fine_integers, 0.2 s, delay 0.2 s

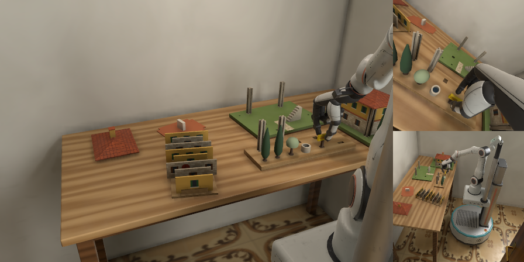R 470 -200 74, 0 0 -100, 100 1 0, 10, tips 21 44 177, 22 90 178, 9 62 106, -14 57 94, -30 55 85. Base. Camera -329 565 621, 84 -30 -46, -35 -94 -3
46995,-20047,7427,-22127,-22239,30,1033,2131,4428,17696,2179,9000,17809,928,6182,10568,-1367,5706,9398,-2991,5543,8490,0,0,0

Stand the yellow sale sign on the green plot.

46939,-20096,6782,-22153,-22250,29,843,2131,4528,17696,2179,8800,17809,828,6182,10568,-1467,5706,9398,-3018,5544,8514,0,-2,0
